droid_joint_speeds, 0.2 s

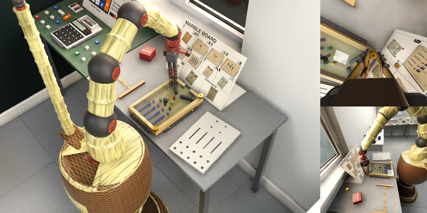R joints -16 22 34 84 0 39 -101, 606 162 65, 1 0 -100, 89 45 1, 23. Torso joints 162. Camera -386 -840 1499, 42 48 -77, 71 -70 -5

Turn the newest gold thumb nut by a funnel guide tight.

[0.02, -0.01, 0.00, 0.01, 0.04, 0.00, 2.19, 0.87, 0.000]
